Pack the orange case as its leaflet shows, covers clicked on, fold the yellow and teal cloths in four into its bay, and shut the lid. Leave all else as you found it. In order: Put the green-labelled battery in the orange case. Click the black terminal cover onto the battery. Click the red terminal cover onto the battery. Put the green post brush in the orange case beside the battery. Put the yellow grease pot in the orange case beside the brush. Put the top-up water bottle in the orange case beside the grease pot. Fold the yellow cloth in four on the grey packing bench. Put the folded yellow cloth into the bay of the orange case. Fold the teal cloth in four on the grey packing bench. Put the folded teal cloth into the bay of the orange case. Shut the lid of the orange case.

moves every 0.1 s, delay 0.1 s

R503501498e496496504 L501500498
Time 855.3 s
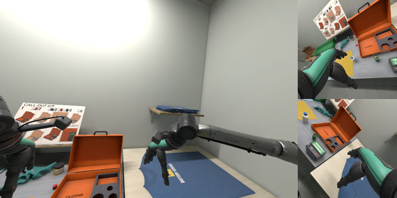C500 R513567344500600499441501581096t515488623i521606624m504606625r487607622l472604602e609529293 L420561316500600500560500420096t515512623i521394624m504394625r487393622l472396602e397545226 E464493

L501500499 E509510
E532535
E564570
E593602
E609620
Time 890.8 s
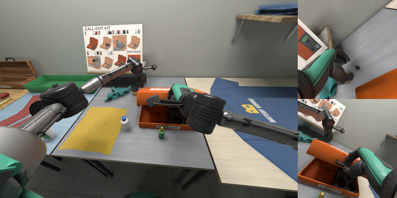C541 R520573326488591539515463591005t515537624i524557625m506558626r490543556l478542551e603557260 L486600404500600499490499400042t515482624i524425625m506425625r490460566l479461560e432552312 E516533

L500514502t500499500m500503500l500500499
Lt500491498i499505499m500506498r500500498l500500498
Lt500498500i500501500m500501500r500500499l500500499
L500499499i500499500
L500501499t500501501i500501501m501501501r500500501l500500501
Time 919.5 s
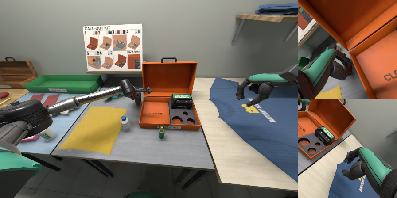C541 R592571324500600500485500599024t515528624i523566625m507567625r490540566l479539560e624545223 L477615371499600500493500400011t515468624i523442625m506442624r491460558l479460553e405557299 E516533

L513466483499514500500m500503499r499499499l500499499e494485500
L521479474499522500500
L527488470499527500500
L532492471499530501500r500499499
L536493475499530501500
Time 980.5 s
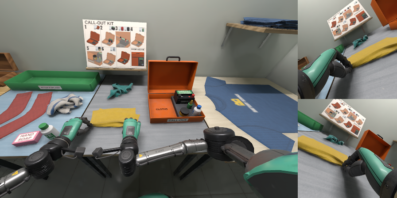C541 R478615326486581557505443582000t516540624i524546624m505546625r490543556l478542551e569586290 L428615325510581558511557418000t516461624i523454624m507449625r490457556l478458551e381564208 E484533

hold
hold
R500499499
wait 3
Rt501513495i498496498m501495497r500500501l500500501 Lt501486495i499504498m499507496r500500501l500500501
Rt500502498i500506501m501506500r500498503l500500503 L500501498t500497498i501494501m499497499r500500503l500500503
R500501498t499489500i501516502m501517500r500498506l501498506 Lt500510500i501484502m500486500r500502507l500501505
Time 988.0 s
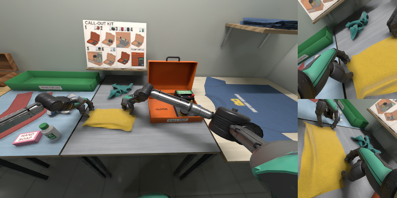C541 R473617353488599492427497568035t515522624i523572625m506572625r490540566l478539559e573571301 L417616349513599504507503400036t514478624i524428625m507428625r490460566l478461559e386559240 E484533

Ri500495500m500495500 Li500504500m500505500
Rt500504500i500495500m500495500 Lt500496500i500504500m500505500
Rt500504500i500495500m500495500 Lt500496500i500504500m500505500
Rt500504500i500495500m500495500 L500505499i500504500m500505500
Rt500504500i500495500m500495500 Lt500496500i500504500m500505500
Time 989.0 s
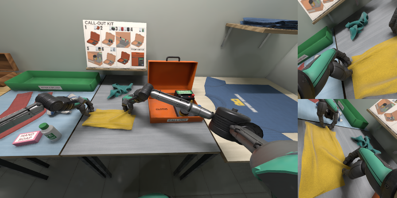C541 R473616353488599493427496568013t516531624i524556626m507561626r490540566l478539559e573571301 L418616349513599504507503400014t515470624i524440625m507442625r490460566l478461559e386559240 E484533

Rt500505500i500494499 Lt500495500i500505500m500505500
Rt500505500i500493499 Lt500495500i500505500m500506500
Rt500505500 Lt500493500i499506500m500506500
Rt500506500 Lt499497499i499507499m500502499
Rt500503499 Li499508499
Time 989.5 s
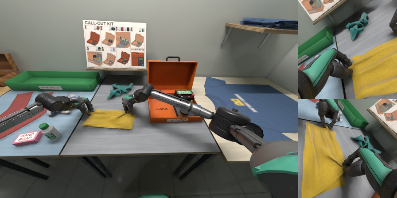C541 R473616353488599492427496568004t515537625i525550626m507561625r490540566l478539559e573571301 L417616349513599505507504400008t516468625i525444626m507445627r490460566l478461559e386559240 E484533

R501505499t500510497i498494498m500496499r500500499 Lt499490498i499504499m499506498
Rt501517494i497491497m499493498r500500497l501500497 Lt500484496i498506498m499509497r500500498l501500499
Rt502521492i496490496m499492497 Lt501480494i498506497m499510496r500500497l501500497
Rr500500497 Lt501481493i498508497m499508496
Rt502518493r500500497l501501497 Lr500500497l501500497
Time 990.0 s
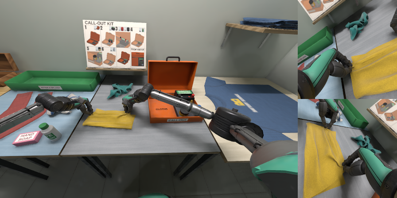C541 R473617353488599492427497568000t515539625i526549625m506557624r490540564l479539558e573571301 L418616349513599505507504400000t516462625i524449626m506451625r490460565l479461559e386559240 E484533

Li497509496r500500497
Rr500500497 Lm499507497l501499498
Rr500500497l500500498 Lr500500497l500500498
Rl500500498 Ll500500498
Rr500501498l500500498 Lr500499497l500500498
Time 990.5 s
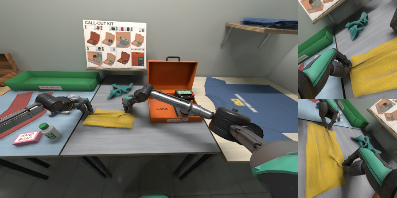C541 R473617353488599492427496568000t515541624i525549625m506556623r491540559l479540554e574571300 L418616349513599504507504400000t515459624i524449626m506452624r490460561l479460554e386559240 E484533

Rl500501498 Lr500499497l500499498
Rr499501499
Rr499501499 Lr500499498l500499499
Rl500501499 Ll500499499
Rr500501499 Lr500499499
Rr500502499l500501500 Lr499498499
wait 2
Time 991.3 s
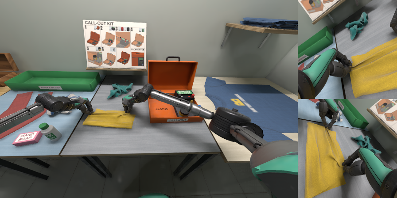C541 R473617353488599492427496568000t515541624i525549625m506556623r490543556l478542551e574571300 L418616349513599504507504400000t515459624i524449626m506452624r490457556l478458551e386559240 E484533

R502495499 L499498498
R502486497 L499490498
R503479489 L501483497
R505478478 L504478494t501486495i498508497m499504497
R506480471e511494499 L506477491t501492497i498506498m499502499
R506482469500501500500 L507477488500501500500t500494498i498505498m500501499
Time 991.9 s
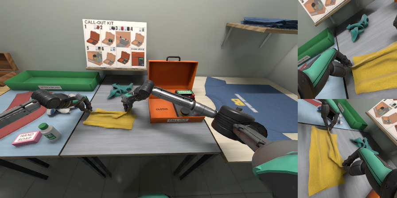C541 R474611350488599492427497568000t514542624i525549625m506556623r490543556l478542551e577569300 L418612348513599504507503400000t515459624i524448626m506453624r490457556l478458551e386557239 E484533

R503483469499504500500 L505480485500504500500
R501485468499508499500 L502483481499506500500t501492498m500502499
R499485467499509499500 L500484479499508500500i499506498
R499485466499510499500 L500485477499509500500t501491497m499503498
R499485466498510499500 L500485476499509500500t501489496i498508497m500505498
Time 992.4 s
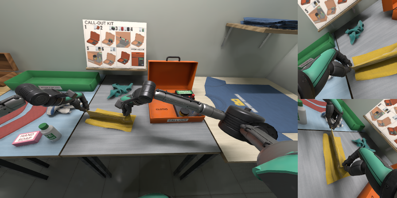C541 R475602335488599493433497574000t514542624i525549625m506556623r490543556l478542551e581568299 L420602341513599503502503400000t515459624i524448626m506452625r490457556l478458551e382553233 E484533

R499486466498510499500 L500485477498508500500t501487495i497509497m500505497
R499486466499509499500 L499485477498508500500t501486494m500506497
R499487469499509499500e488499505 L499487478499508500500t501484493i497510496m499507496
R499492479 L500492485499505500500i497510496
hold
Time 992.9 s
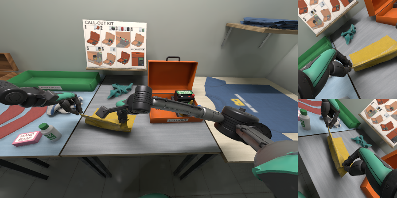C541 R475594317488599493448499585000t514542624i525549625m506556623r490543556l478542551e578569300 L420593329513599499485501401000t516459624i524449626m507453624r490457556l478458551e378549225 E484533

R501501498 L500500499t501486495i498509497m499505498
R501501500500500500500 Lt500491497i498506498m499502499
Lt500493498i498505498
Lt500491497i498505498m499502499
Lr500500501
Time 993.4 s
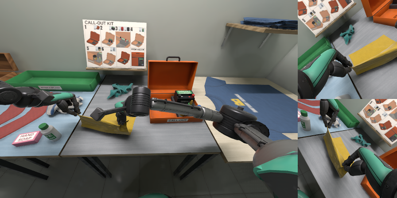C541 R475593315488599493449500586000t514542624i525549625m506556623r490543556l478542551e577568300 L420592328513599498484500401000t515460624i524450626m507454624r490457556l478458551e378548224 E484533

hold
Ll500500501
hold
R501501500 L501501500
R502505508498499500500 L502505509498500500500
R504510519496499501500 L504510521496499500500
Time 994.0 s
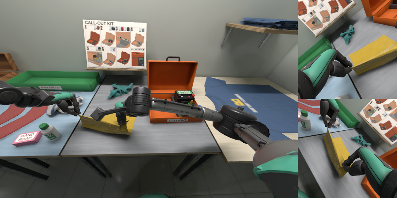C541 R475593316488599493449500586000t514542624i525549625m506556623r490543556l478542551e577569301 L420593328513599497484500401000t515461625i524450625m506454624r490457557l478458552e378548224 E484533

R505514527495498501500 L506514528495498501500e515508541
R506515529495498501500 L506514530495498502500t501490497e517506541
R506515526495499501500 L506514527495499502500t501488496i498506498m500503498r500500499
R505516522494499501500 L505516524495499501500t501486496m500504498l501500499
R504518520494500502500 L504518522495499501500t501485494i498507497
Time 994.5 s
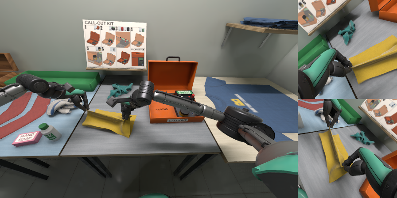C541 R477600328487598484447507584000t514542624i525549625m506556623r490543556l478542551e580569299 L422599342512599488486490401000t515460624i524450626m506454624r490457557l478458552e384551240 E484533

R504520519494500502500 L504518521495500501500t501483494i497509496m499505497
R504521518494500501500 L504519520495500501500t501482493i497511496m498507496
R504520517494500501500 L504519519495500501500
R503517514495500501500 L504518517495500502500
R503514511496500501500 L503515513496500502500
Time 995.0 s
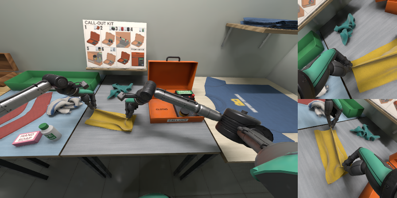C541 R478609337485595474446515583000t514542624i525549625m506556623r490543556l478542551e579571298 L424608351511597479487481403000t516458624i525449626m504455624r490457556l478459551e394554254 E484533

R503513510497500501500 L503514511496500501500
R503512510497500501500 L502512509497500501500t501488496i496508497m502502499
R502508506 L502508506498500501500t500492498i497506498m502500501
R501503502 Lm501500500
hold
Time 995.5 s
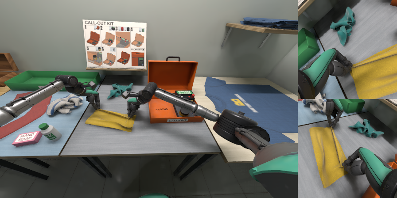C541 R479615342484593468446519582000t514542624i525549625m506556623r490543556l478542551e578572298 L425615358509596472487474404000t516459625i525449626m506455624r490457556l478459551e403555262 E484533

Lm500502499l500500501
hold
Rt503513495i497492497m500497499 L500500498t500493497i498506498m500500499r500500501
R502499499t502503498i499503500m500502500r500500503l501499503 L499499499t500501499i499498500m500493501r500502504l501501503
R503497499t502491500i499511500m501508501r500498507l501497505 L498497499t499510500i500489501m501484502r500504505l501503504
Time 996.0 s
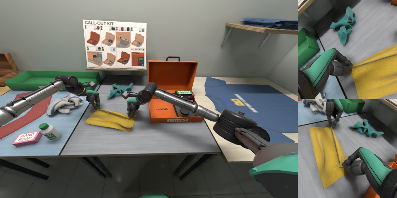C541 R479615342484593468446519582000t513542624i525549625m506556623r490543556l478542551e578572298 L425615358509596473487474404000t516459625i525449626m506454624r490457557l478459552e403555263 E484533

R505496500t502485501i500516501m501510502r500498506l501498507 L497496500t499513500i500487500m501480502r500501504l500501504
R507493500501500500500t502484501i499516499 L495493501502500499500t499513500i500484500r500500503l500501503
R510487500504500499500t500491501i500510499m500504501r500500502l500500504 L493487503505500499500t500507500i499491499r500500502
R511480497508500498500r500500502l500500502 L490479500508500499500i499495499r500500502l501500502
R510473491511500498500t500501500r500500502 L488472494511500498500r500500502
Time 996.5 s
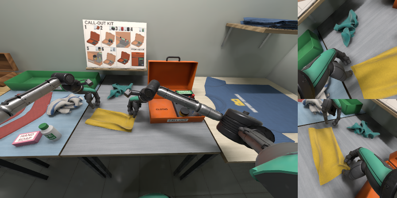C541 R482611343485595471446516583025t515526624i524567625m507566625r490541563l479539559e580571298 L422611359510597477487478403024t515473624i524434626m507434626r490460563l478461557e402555262 E484533

R508468484513500498500t500501500r500500502e512488501 L488468486513500497500i500500499m499500499r500500502l501500502e475495476
R505464478515500498500 L488464481515500497500r500500502l500500502
R503469479512500498500r500499501 L491469481512500498500r500500502
R502483487506500498500 L495483488507500499500l500500501
R501496496502500499500
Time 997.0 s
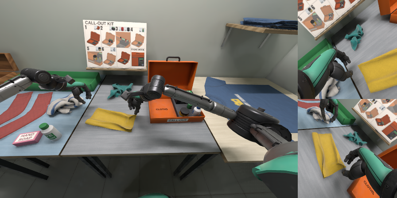C541 R486595336488599492446500584024t515527625i524567625m506567625r490541566l479540559e588565298 L417595354513599498486500401025t515473624i523434625m506434625r490459566l478461559e389552248 E484533

hold
hold
hold
hold
L501499497
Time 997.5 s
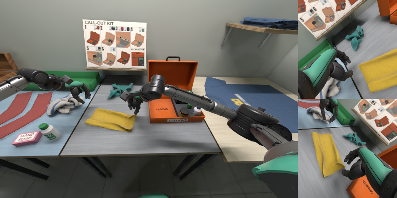C541 R486595336488599493447500585024t515527625i524567625m506567625r490540566l479540559e588565297 L416595354513599498486500401025t515473624i523434625m506434625r490459566l478461560e388552246 E484533

R500499499
L501500497
hold
hold
hold
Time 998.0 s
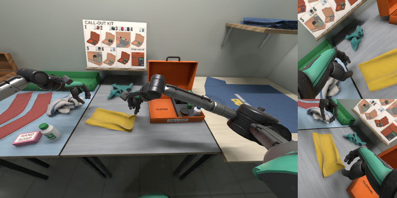C541 R486595336488599493447500584024t515527625i524567625m506567625r490540566l479540559e587565298 L417595353513599498486500401025t515473624i523434625m506434625r490459566l478461560e388552246 E484533

R492502501500494500500t500495500i500505501m500505500 L509501493504510502500t500505500i500495500m500495500
R483504503500487500500t500492500i500508501m500508500 L517502486508521504500t500507500i500492500m500492500
R478504505501484500500i500507500 L522503482510527505500t500507500
R478504505501484500500 L521503482510527505500
R478503505501484500500 L522503482510527506500
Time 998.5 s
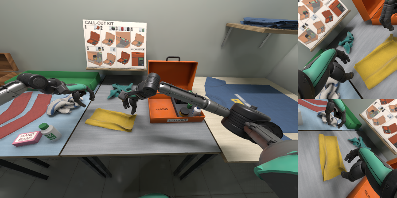C541 R479596338490599491433500574039t515520625i524574625m506574625r490540566l479540559e583565299 L423596349509599505459508409039t515480625i523426625m506426625r490459566l479461560e386553242 E484533

R479504505501484501500 L522503482510527506500
R479504505502484501500 L522503483510527505500e501505500
R479504505501484501500 L521504483510527505500
R478503505501484500500 L521504482510527505500
R478503505501484500500 L521503482510528505500
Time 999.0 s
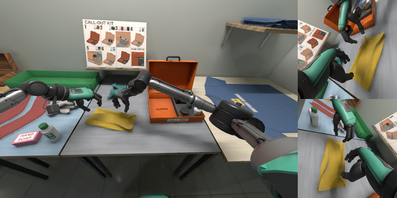C541 R468598341492599490415498552040t515519625i524575625m506574625r490540566l479540559e573565303 L434597341504598520422516440040t515481624i523426625m506426625r490459566l479461560e385555238 E484533

R478504504502484500500 L520504482509528506500
R478504504501484501500 L521504483509527506500
R479504504501484501500 L521504483510527505500
R480504505501485500500 L521504483510527505500
R484507503501488500500 L519505483510527505500
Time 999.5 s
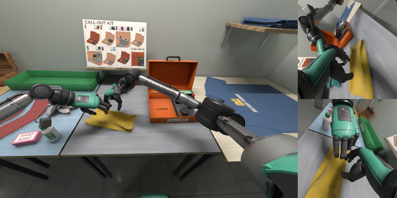C541 R457600344495599490404497526040t515519625i524575625m506574625r490540566l479540559e560565305 L444599333508594534402514486040t515481624i523426625m506426625r490459566l479461560e385559237 E484533

R490512501501492500500 L517507484509526505500e507505510
R496516500 L513515489506518504500
R500516499 L508521494503508502500
R501511499 L503518497
L500508498
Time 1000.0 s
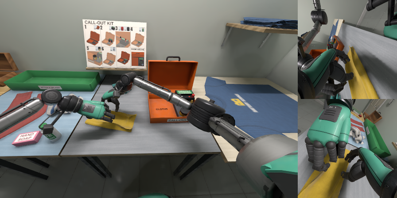C541 R453605345496599490401498517040t515519625i524575625m506574625r490540566l479540559e553566305 L451604329514591540402507517040t515481624i523426625m506426625r490459566l479461560e387562239 E484533

L500501498500500500500
R501500498
hold
L500500499
hold
R501500499 L499500501
hold
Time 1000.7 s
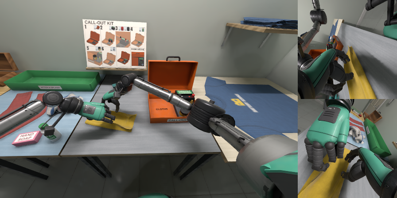C541 R453607345496599490402497517040t515519625i524575625m506574625r490540566l479540559e553566305 L451606328514591540402507517040t515481624i523426625m506426625r490459566l479461560e388563238 E484533

hold
hold
R502509499 L502510500
R503518500e494503498 L503519501
R503523501 L503523502
R502519502 L501519502
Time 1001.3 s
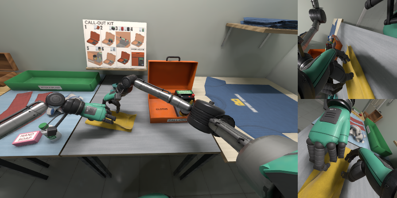C541 R454610345496599490401497517040t515519625i524575625m506574625r490540566l479540559e553567305 L451610329514591540402507517040t515481624i523426625m506426625r490459566l479461560e389564239 E484533

R501515499 L501515500
R501511499 L501511499
R501506498 L501506498
hold
hold
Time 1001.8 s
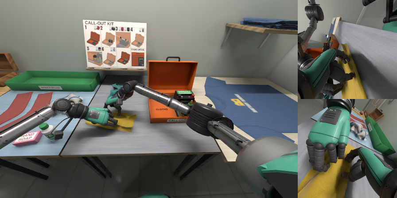C541 R454616347495599490402497517040t515519625i524575625m506574625r490540566l479540559e552569304 L451616330514590541402507517040t514481624i523426625m506426625r490459566l479461560e390567240 E484533

Li501500500
Lt502499500
Rt500506500i500496500m500496500 Lt502494500i501505500m500504500
L500504499
Rt500506500i500496500m500496500 L500505499i500505500m500504500
Rt500506500i500496501m500496501 L499505499t501495500i500505500m500504500
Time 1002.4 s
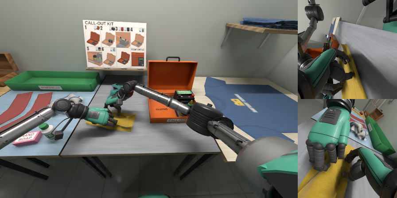C541 R454616346495599491402497517034t515523625i524571625m506571625r490540566l479540559e552569304 L451616330514590541402508517034t514477624i524428625m506429625r490459566l479461560e390567240 E484533

R501505499t500505500i500496501m500496501 Li500505500m500504500
Rt500505500i500495500m500496501 Lt501495500i500506500m500504500
Rt500506499i500493499m500495500 Lt501495500i500506500m500504500
Ri500493499m500495500 Lt500495500i500507500m500504501
Rt500505500m500495500 Lt500495500i500507499m500504500
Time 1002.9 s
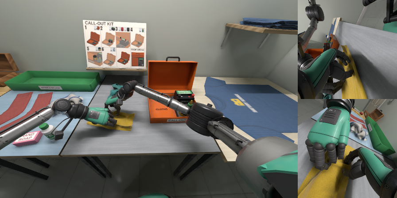C541 R453616347495599491402497517020t515529624i524564625m507566625r490540566l479540559e552569304 L452616330515590541402508517024t515472625i523431626m506435625r490459566l479461560e390567240 E484533

Ri500496500m500496500 Lt500496500i500508499m500505500
Rt500503500i500496500m500496501 Lt500495500i501508499m500506500
Rt500505500m500496501 Lt500495500
Rt499506500i500496500m500496501 Lt500495500i500507499m500505500
Ri500496500m500496500 Lt500495500i500507500m500506500
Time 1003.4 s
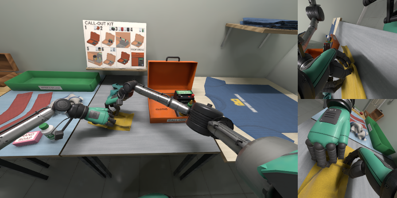C541 R453616347495599491402497517010t516533625i524557625m507559625r490540566l479540559e552569304 L452616330515590541402508517010t515465625i524437626m506442626r490459566l479461560e390567240 E484533

Rt499507499i500495500m500501500 Lt500495500i500502500
Rt500508499i500495500 Lt500494499m500506499
Rt500503499i500494500 Lt500493500i500500499m500506500
Ri499493499 Lt500493499m500507499
Rt500506498i499496498 Lt501495499i500503499m500503498
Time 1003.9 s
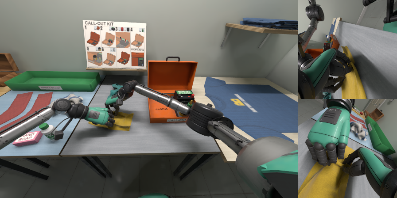C541 R453616347495599491402497517006t515535625i525554627m507559625r490540566l479540559e552569304 L452616330515590541402508517004t514461626i523438626m506447627r490459566l479461560e390567240 E484533

Rt500513497i498495498m499498500r500500499l500500499 Lt501488496i500508498m500506496r500500499l500500499
Rt501520494i497493497m499495498r500500497l500500497 Lt502482493i499511497m499509494r500500497l501500497
Rt502523492i497492496m499493497l501500497 Lt502479492i499511497m499512494
Rt502523492i497491496r500500497 Lr500500497
Ri498491496r500500497l501501498 Lr500500497l501500497
Rl500500498
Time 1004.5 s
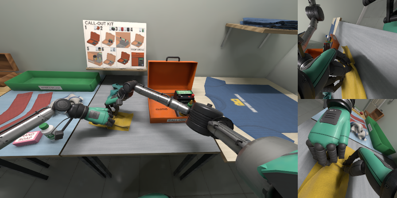C541 R453616346495599490402497517002t515537625i523551626m506557624r490540562l479540556e552569304 L452616331514590541402508517000t515460625i524443625m508446627r490460563l479461557e390567240 E484533

R502502500r500500497l500500498 L498503499r500500497
R502492500r500500497l500500498 L498493499r500500497l500500498
R501480500m500494498l500501498 L498480499l500500498
R501465500r500501498l500501498 L499464498r500499497l500499498e497486507
R502457499t502523492r500501498l500501498 L501455498e497483509
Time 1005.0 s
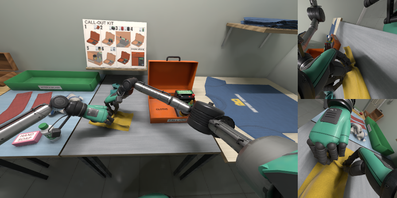C541 R454613346496599490402498517001t515537625i524550626m506557624r490540559l479540553e553568304 L451613330514590540402508517000t515459625i524444625m508446627r490460559l479461553e390566239 E484533

R504453499 L505452499l500499499e500484512
R508455502500499500500r499501499l500501499 L510455502r500499499l500499499e504487516
R516462507499497500500i497491496 L520465508499497501500
R526472512499495500500m500493497r500502499 L530475513499495502500r499499499l500499499
R534481516499494500500 L540483516499494502500r499499499
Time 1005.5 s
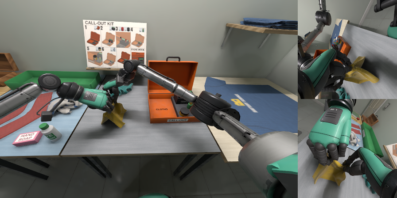C541 R458591348496599490401497515001t515537626i524550626m506557624r490541557l478542551e555560308 L457590333512591540401507515000t515459625i524444625m508446627r490458557l479459551e389558244 E484533

R540485518499493499500 L544486517499493502500
R541487519499493499500 L545488518499493502500r500499499
R541487519499493499500e506487503 L545487518499493502500e530490535
R541488519499493500500e504486504 L545488518499493501500r500499500e533488534
R542488519499493500500 L545488518499493501500
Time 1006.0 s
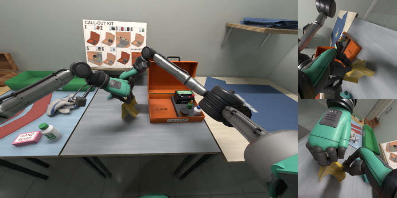C541 R475584357498599488400498504001t514537626i524550625m507557624r490543556l478542551e562555309 L476584341505592539400503504000t515459625i524444625m508446627r490457556l478458551e400554260 E484533

R542488519498493499500 L546489518499493502500
R538489517499493499500 L542489516499494502500
R524493510 L526493509500496501500
L510498502
L500501498
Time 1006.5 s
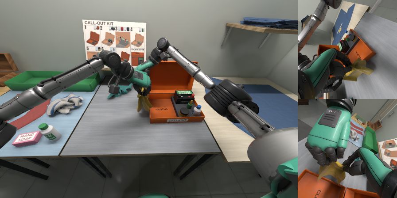C541 R494578366499599486400498493001t514537626i524550625m507556624r490543556l478542551e565550309 L495578350498593537400500493000t515459625i524444625m508446627r490457556l478458551e415548272 E484533

hold
hold
R500501498500500500500
hold
hold
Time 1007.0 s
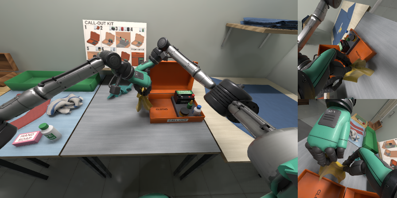C541 R494578366499599486400498493001t514537626i524550625m507556624r490543556l478542551e565550309 L496578350498593538400501493000t515459625i524444625m508446627r490457556l478458551e416548273 E484533

hold
hold
hold
hold
hold
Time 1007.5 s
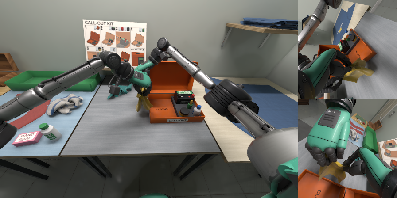C541 R494578366500599486400499493001t514537626i524550625m507556624r490543556l478542551e565550309 L496578350498593538400501494000t515459625i524444625m508446627r490457556l478458551e416549273 E484533

hold
hold
hold
hold
hold
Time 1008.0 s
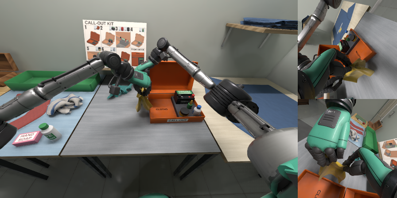C541 R494578366500599486400499493001t514537626i524550625m507556624r490543556l478542551e565550310 L496578350498593538400501494000t515459625i524444625m508446627r490457556l478458551e416549273 E484533

hold
hold
hold
hold
R499500498 L499500498
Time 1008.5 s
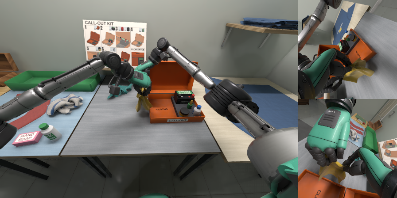C541 R494578366500599486400499493001t514537626i524550625m507556624r490543556l478542551e565550310 L496578350498593538400501494000t515459625i524444625m508446627r490457556l478458551e416549273 E484533

R491502498 L491502498
R483504497 L482505497
R479507496 L477507496
R481509496 L480509496
R490514497 L490514497
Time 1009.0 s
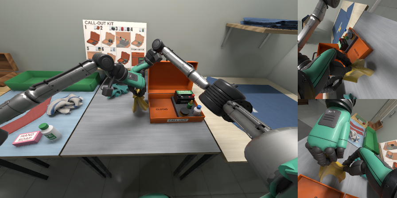C541 R488580366500599486400499493001t514537626i524550625m507556624r490543556l478542551e561550310 L490580350498593538400501493000t515459625i524444625m508446627r490457556l478458551e412550270 E484533

R501517498500500500500 L501518498
R513516499 L513516499e510504505
R522511500 L522511500
R530506500 L529506500
R533502501 L532504500
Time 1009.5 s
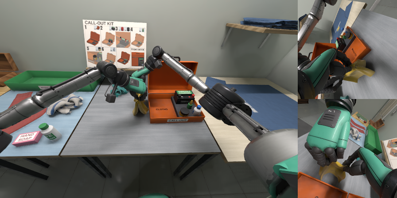C541 R489587366500599486400499493001t514537626i524550625m507556624r490543556l478542551e562553309 L491586350498593538400501494000t515459625i524444625m508446627r490457556l478458551e413552270 E484533

R535501501 L534502500
R534502501e514497499 L534502500
R534504500500500499500 L533504500500500499500
R533507501 L532507500500500498500
R531509501500499498500 L532510500500501498500
